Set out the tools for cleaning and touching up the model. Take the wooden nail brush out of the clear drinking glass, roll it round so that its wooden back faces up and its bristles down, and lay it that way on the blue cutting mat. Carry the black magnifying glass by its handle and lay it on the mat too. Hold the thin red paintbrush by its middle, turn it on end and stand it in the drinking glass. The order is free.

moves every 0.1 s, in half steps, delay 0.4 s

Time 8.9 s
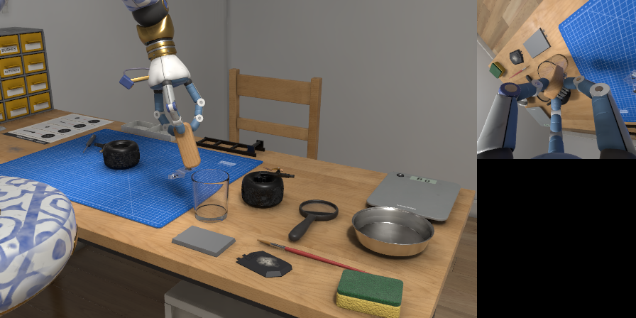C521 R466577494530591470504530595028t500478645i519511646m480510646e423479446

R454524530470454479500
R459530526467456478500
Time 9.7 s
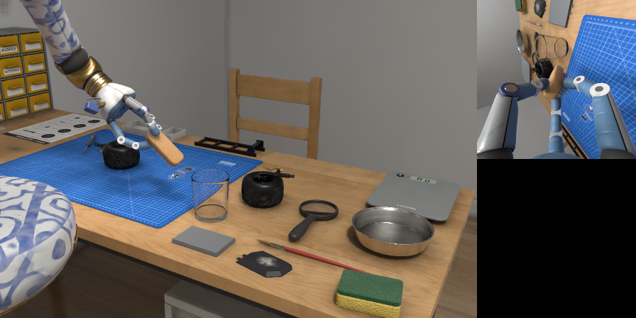C521 R448587508575559471463574556028t500478645i519511646m480511646e400494463

R491556504473484488500
R497550501489492494500
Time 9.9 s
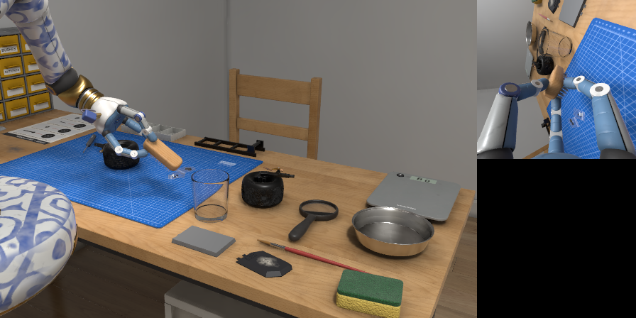C521 R446590509581551471463583542028t500478645i519511646m480511646e396502467

R501540498
R503530499t500506498m514495494
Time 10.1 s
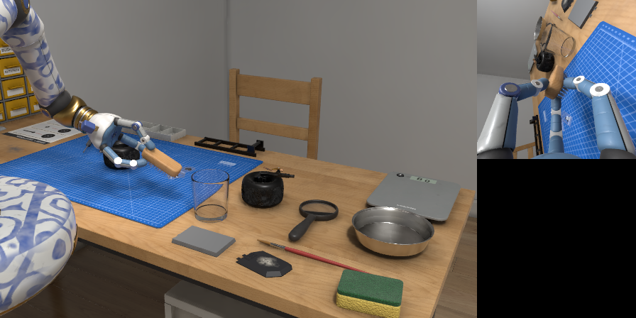C521 R444598510589537472467593518028t500478645i519511646m480511646e392513471

R503528499
R503526499
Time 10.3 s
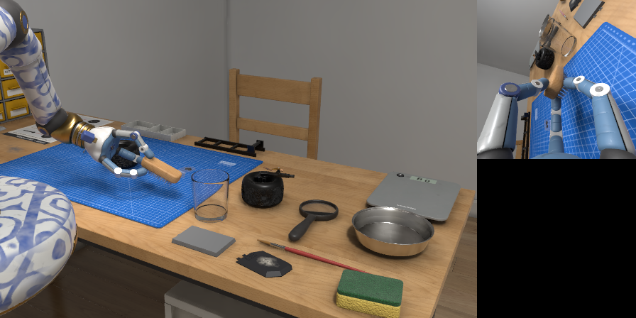C521 R444604511591531473470595509028t500478645i519511646m480511646e389522473

R503524499
R503522499
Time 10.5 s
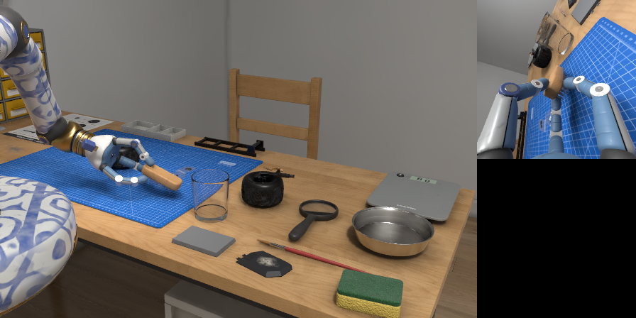C521 R444608510591531474470595508028t500478645i519511646m480511646e389526473

R503514499
hold
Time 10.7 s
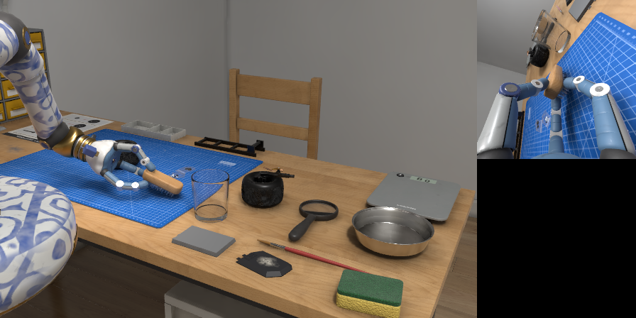C521 R444611510592531474470595509028t500478645i519511646m480511646e389529474

hold
hold
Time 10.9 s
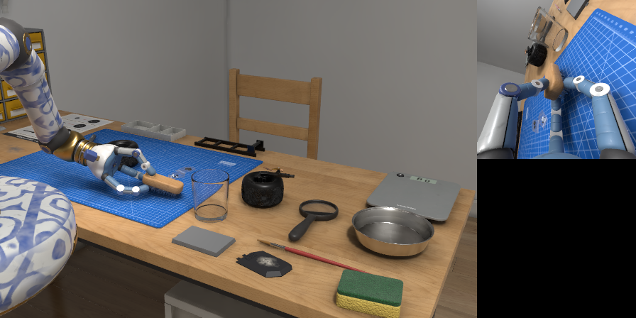C521 R444614510592531474470595509028t500479645i519511646m480511646e389532474

Rt500503499i493498497m507498497
R500498500t500501500i499500500m501500500
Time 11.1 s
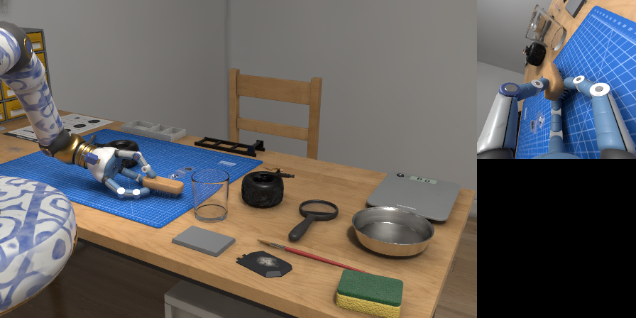C521 R445615510592531474471595509028t500479645i519511646m480511646e389533474

R497498501t500499500i501500500m499500500
R497498501
R497496501t500499500m500500499
R497496501
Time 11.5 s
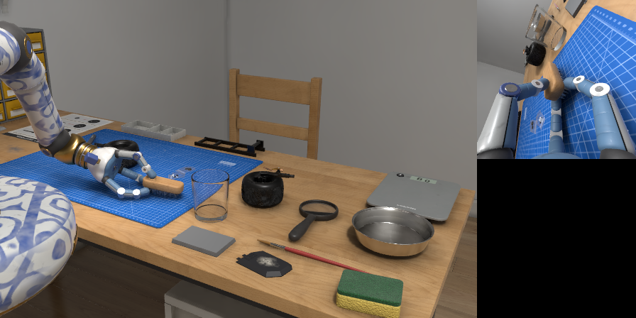C521 R445615510592531474470595509028t500479645i520511646m480511646e389533474

R493496501t500494500i505503500m495503500
R487494502t500496500i504503500m497503500
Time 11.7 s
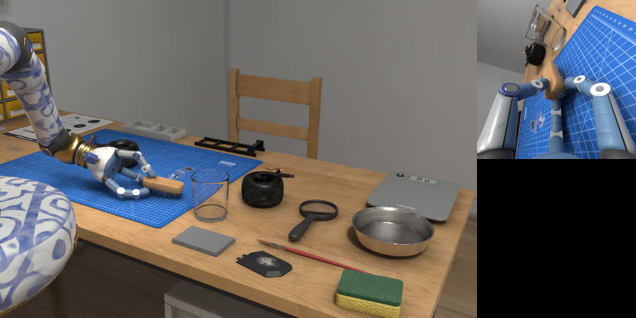C521 R444615511592531474470595509030t500478645i521511646m479511646e389533474

R477486506t500491501i508505500m493505501
R474472506t500496501i503502500m497502500
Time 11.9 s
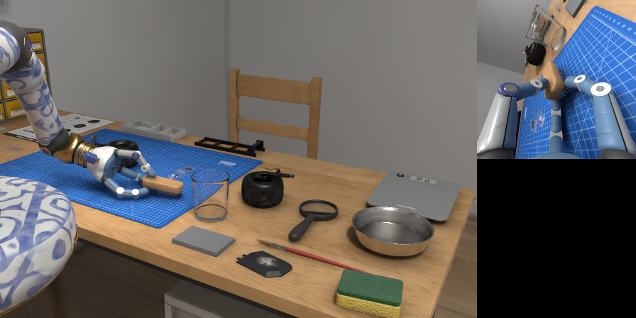C521 R444614511591531474470595509031t500477645i521511646m479511646e389533474

R496446498502500505500t500492501i506504500m494504500
R527422487505502512500t500496500i502502500m497502500
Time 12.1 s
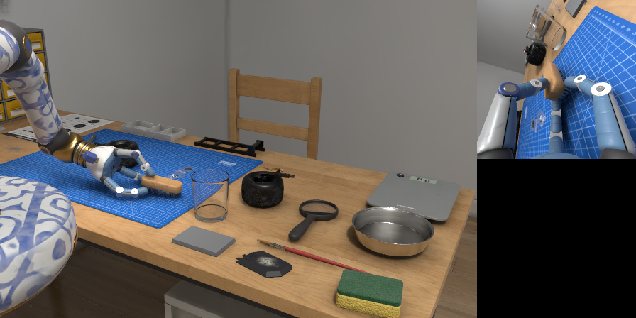C521 R443614511591531474470595509034t500476645i522512646m478512646e388533474

R553418478507502517500t500493500i505504500m494503500
R562424474508502520500t500497500i502502500m497501500
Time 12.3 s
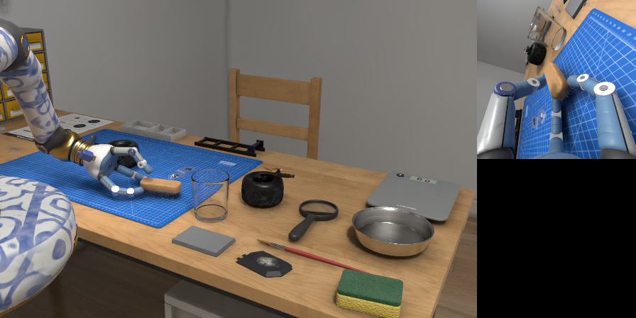C521 R441613511591531474470595509042t500472645i526514646m475515646e387532474

R553442478507502517500t500496500i504502500m496502500
R537462486505502512500
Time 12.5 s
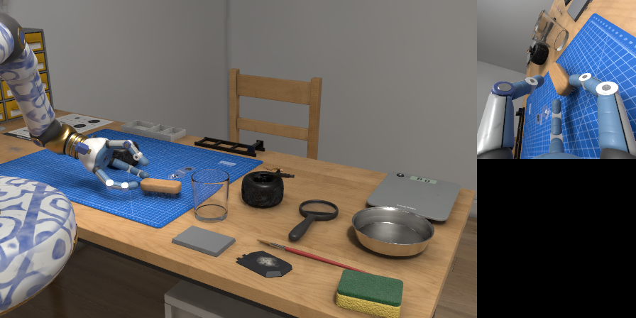C521 R440607512591533475469595509049t500468646i529516646m472516646e387526473

R519482494
R505494498
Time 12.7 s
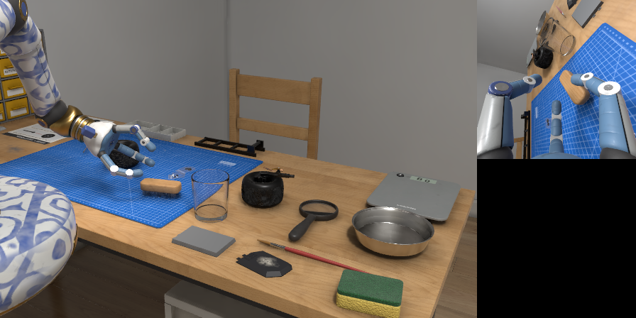C521 R445599509589539475463592512055t500464646i531518646m469518646e391513471

hold
hold
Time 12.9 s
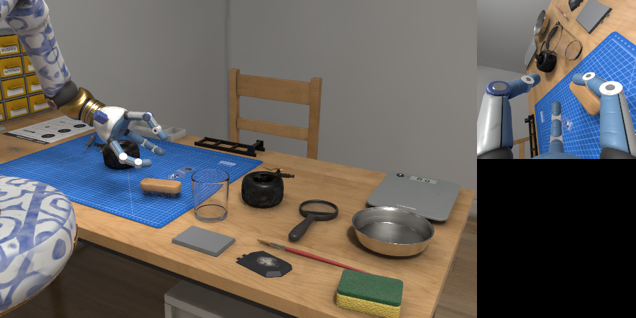C521 R451592507586546476457589515060t500462646i532519646m467519646e396502467

Rt500499501
Rt500493502i506503502m495503502
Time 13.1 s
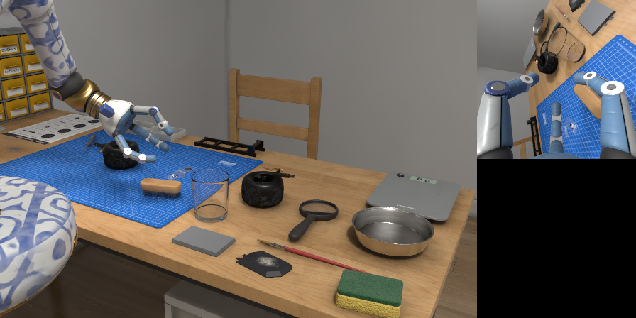C521 R454590506584548477454588516063t500461646i534520646m466519646e398499466

Rt500483504i517510504m483510504
Rt500470502i528517502m474515502
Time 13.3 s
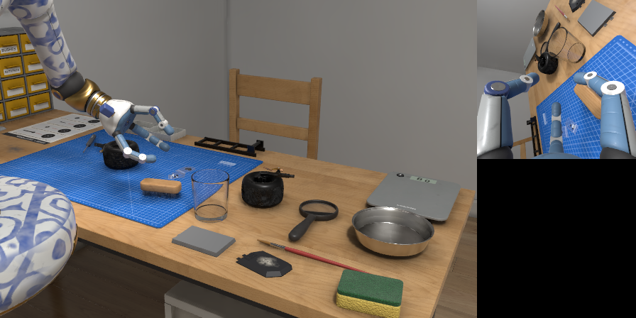C521 R454590506585548476455588516063t500460646i534520646m465520646e398499466

Rt500466498i528516498m470518498
Rt500479497i521512496
Rt500487497i511506497
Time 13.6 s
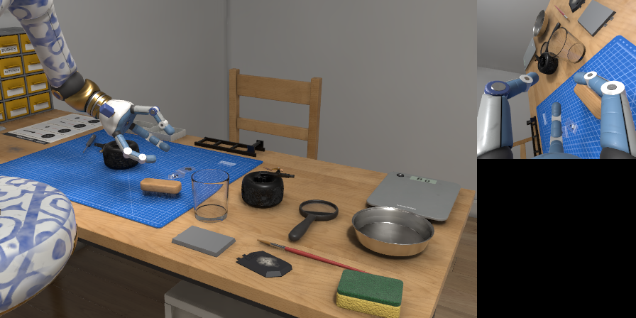C521 R454590506585548476455588516067t500458647i536520647m464520647e398499466

hold
Rt500496499
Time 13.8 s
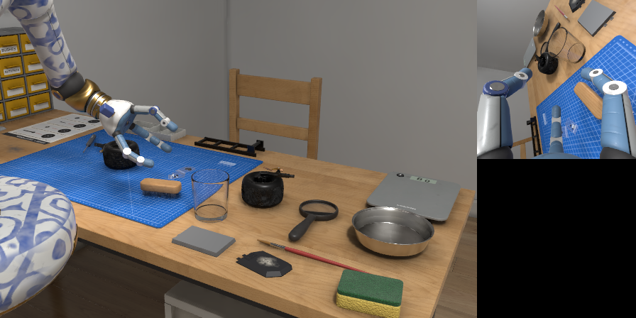C521 R454590506585548476455588516088t500448650i545526650m455526650e398499466

Rt500499500
R501498498502500501500t500505500i498499500m502499500
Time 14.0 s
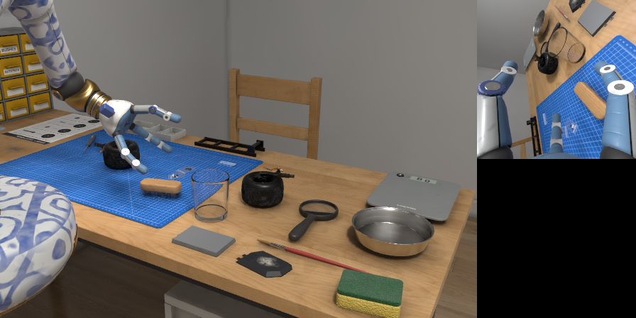C521 R454590506585548476455588516139t500423648i566538648m433539648e398499466

R509492496508506502500t500506500i496498500m504498500
R518484492517512502500t500505500i496498500m504498500
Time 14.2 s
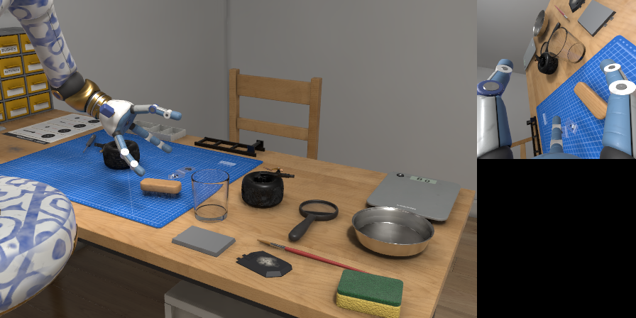C521 R454590506585548476455588516142t500418647i571541647m430541647e398499466

R531474485530520503500t500504500i496498500m503498500
R540470481541526504500t500504500i496498500m503498500
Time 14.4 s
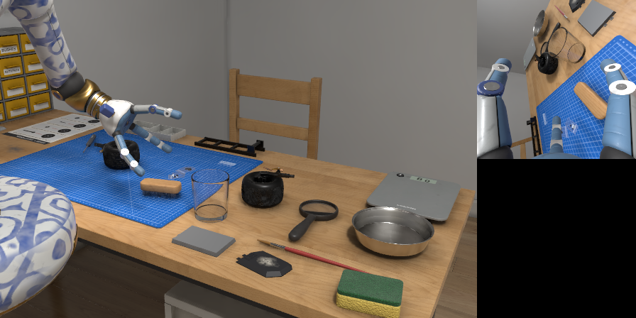C521 R454590506585548476455588516142t500417646i571541647m430541647e398499466

R547470475545532506500i496498500m503498500
R550474475543534505500t500503500i496498500m503498500
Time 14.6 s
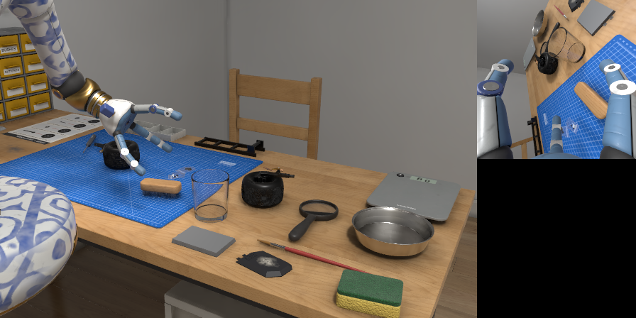C521 R454589506584549476454587519142t500421647i569540647m432540647e399498466

R554480475543536505500t500503500i497498500m503498500
R557486474543540505500t500505500i497498500m503498500
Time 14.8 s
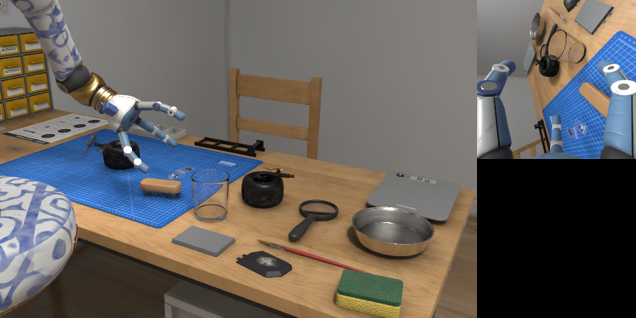C521 R457587504582552476456584531137t500424647i566538647m434538647e401495464

R557492474540540506500t500503500i497498500m503498500
R558496472540540506500t500505500i497498500m505497500
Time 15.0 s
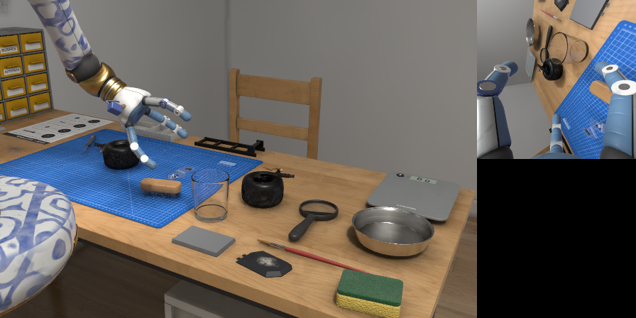C521 R462584501578558476459576550131t500426647i563537647m436537647e404489460

R561498471540540506500t500507500i497498500m503498500
R561496471540540506500t500504500i497498500m505497500
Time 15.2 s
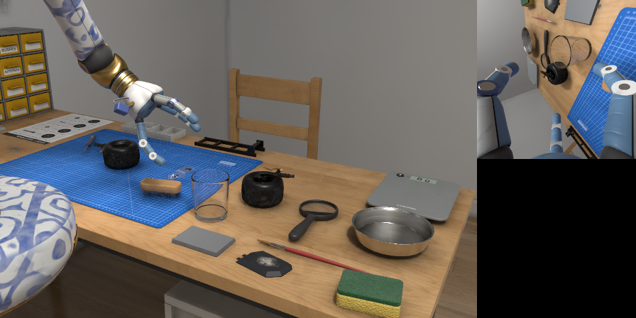C521 R468582498574563475466566567126t500428647i561535647m438536647e407486457

R559498470540540506500t500507500i496498500
R559498470539540507500t500503500i494497500m505497500
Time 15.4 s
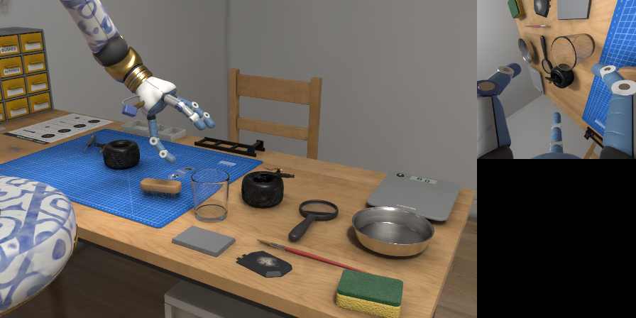C521 R474581496569568475476554581122t500431647i559534647m440535647e411483454

R561498471537542506500t500507500i496498500
R561496471536542505500t500507500i495497500m505497500
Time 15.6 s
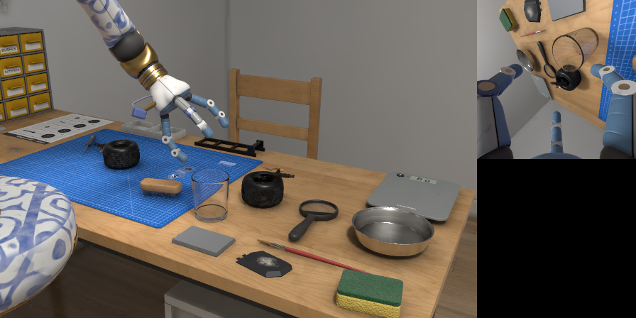C521 R480581492564573475489541591116t500435647i557533647m443533647e415481452

R561496471536544505500
R559498470535544507500t500506500i494497500m505497500
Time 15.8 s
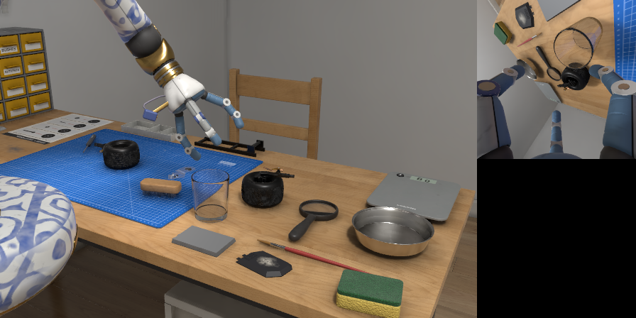C521 R487581489559578477502526596111t500438647i556532647m445532647e419480449

R559500470532546508500i496498500
R561500471529548509500t500501500i496498500m505497500
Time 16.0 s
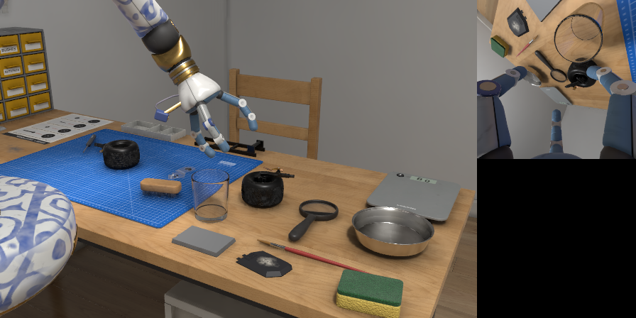C521 R492581487555581479514516598105t500440647i553531647m447530647e424479446

R558502472527548510500t500504500i496497500
R555504473524548511500t500502500i496497500m504498500
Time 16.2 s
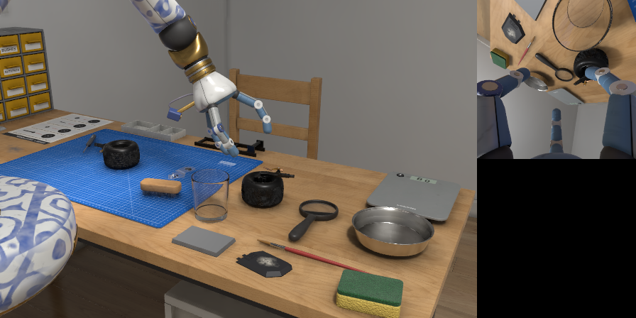C521 R500581483549585483534500594097t500446647i550529647m450529647e428478443

R552514475524550511500t500504500i496497500m504498500
R545522479521552511500t500505500i496498500m506497499
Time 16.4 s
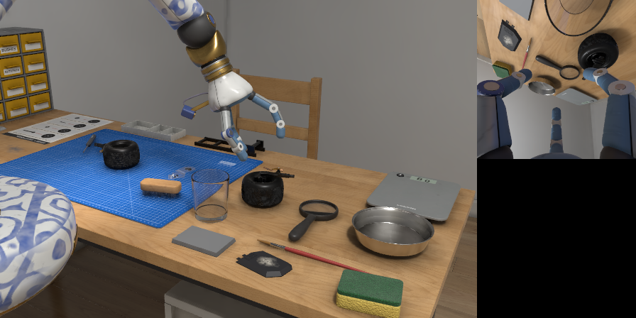C521 R506581479544589485550490586091t500449647i547528647m453527647e433478440

R537532481518552512500i496498500m504498500
R531542485517552511500t500505497i495497498m504497498
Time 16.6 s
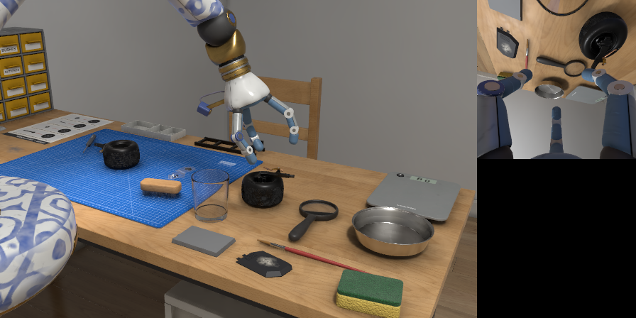C521 R512581476538592487565484574087t500450647i545526647m455526647e438480438

R527552487514552512500t500505495i496497497m504497496
R524556490514552512500t500505494i494497493m505497495
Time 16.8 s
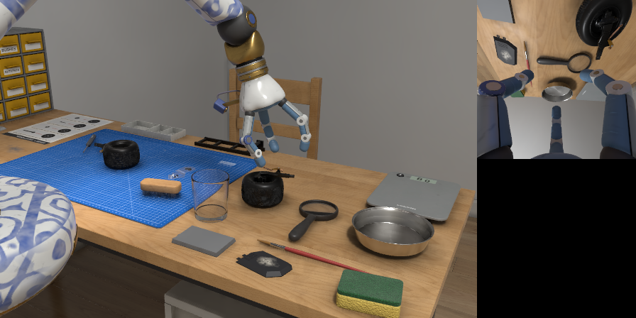C521 R518583473532594489579481559082t500452647i543525647m457525647e443482436

R521560491514554512500t500504494i496498494m504498494
R521560491513552514500t500505494i496498494m504498494
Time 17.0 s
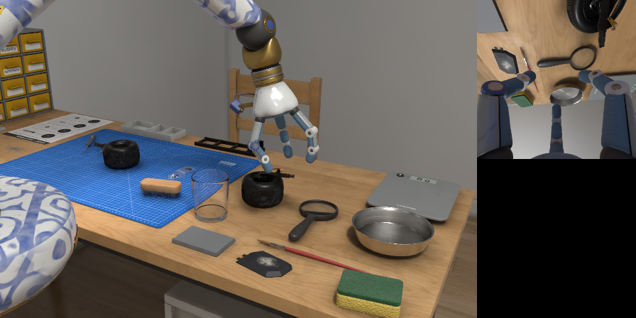C521 R522586471525596490590481540076t500455647i540523647m461523647e448487435

R521560491513552514500i496498494m504498494
R519556490512548511500t500502497i496497494m504498494
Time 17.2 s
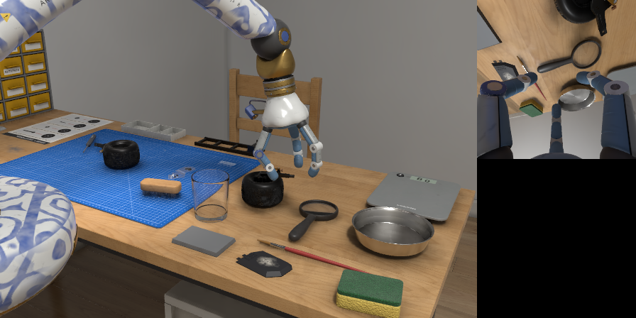C521 R524590470520597490595483525071t500458645i538522646m462522646e453492436

R514542491509538509500i496497495m504498495
R510528494506526506500t500501498
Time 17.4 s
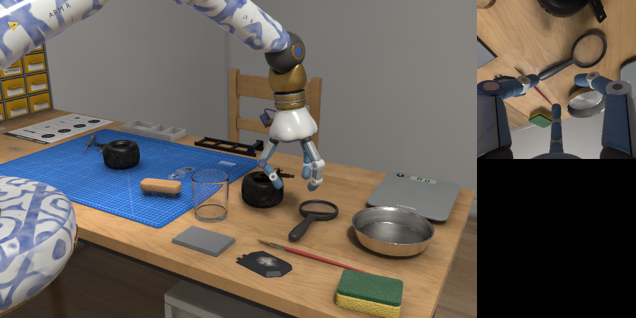C521 R527598469512599492599488499061t500462640i533519641m466519641e457499436

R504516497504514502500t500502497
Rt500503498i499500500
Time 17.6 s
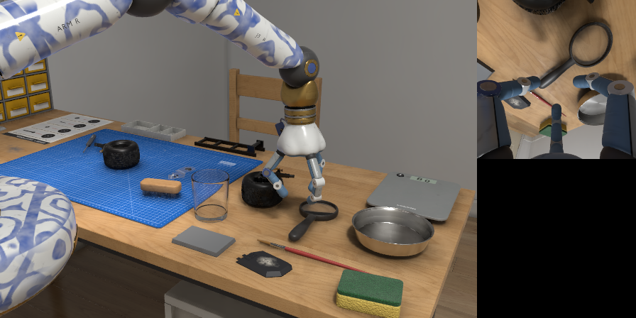C521 R529605468505600495597494479055t500465637i531518637m469518637e462506435

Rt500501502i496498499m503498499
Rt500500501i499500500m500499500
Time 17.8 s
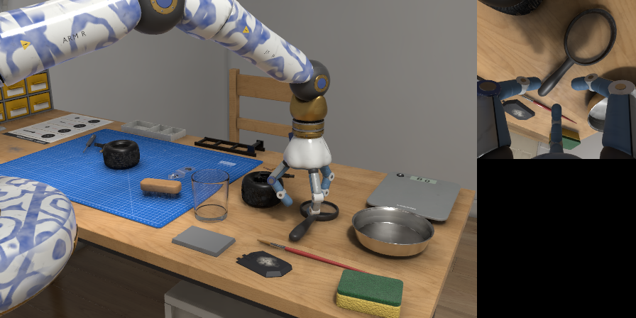C521 R530610467501600498593498464051t500465635i528516634m472516634e465512434

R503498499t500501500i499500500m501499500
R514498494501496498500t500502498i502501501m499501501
